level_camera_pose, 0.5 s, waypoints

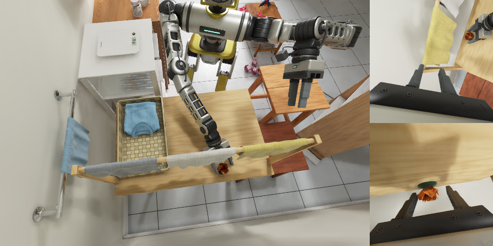R 184 856 140, 38 56 -74, 89 -1 46, 72. L 348 493 276, -4 57 -82, -7 82 57, 38. Base. Camera 885, 0 92 39, 100 0 0
R546714285538556426589499546072 L587623319496557418493582557038 B500500500

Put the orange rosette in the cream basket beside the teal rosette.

R546714285538556426589500546068
